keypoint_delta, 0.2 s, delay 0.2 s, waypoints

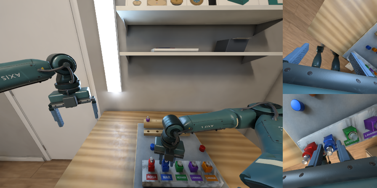R 111 447 265, 0 100 1, 98 0 -21, 36. L -245 240 304, 0 100 0, 91 0 41, 110. Base. Camera 545, 0 40 92, 100 0 0

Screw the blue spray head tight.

R500500500506499451491499550 L500500500 B499500500
